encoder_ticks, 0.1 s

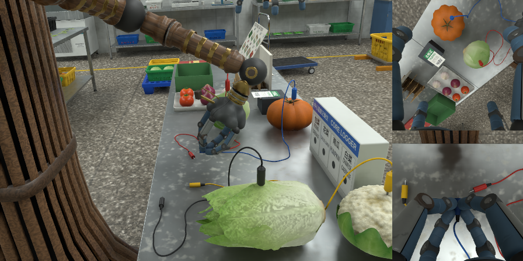R joints -78 74 113 88 -84 -97 -64, 432 88 64, -52 -3 -85, 55 74 -37, 13, tips 0 -15 177, 14 0 176, 3 17 177, -17 -3 177. L joints 62 97 -80 101 99 -98 130, 665 385 456, 0 0 -100, 0 -100 0, 195, tips 0 110 179, 110 0 179, 0 -110 179, -110 0 179. Torso joints 441. Camera 478 -913 571, -7 91 -41, 100 5 -5
1161,2889,3339,3053,1094,948,1316,13,0,-15,177,14,0,176,3,17,177,-17,-3,177,2756,3151,1133,3202,3170,934,3532,195,0,110,179,110,0,179,0,-110,179,-110,0,179,441

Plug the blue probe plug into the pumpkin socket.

1164,2902,3342,3073,1104,941,1345,9,0,-15,177,13,0,176,0,14,175,-13,0,175,2756,3150,1133,3203,3170,934,3532,195,0,110,179,110,0,179,0,-110,179,-110,0,179,441
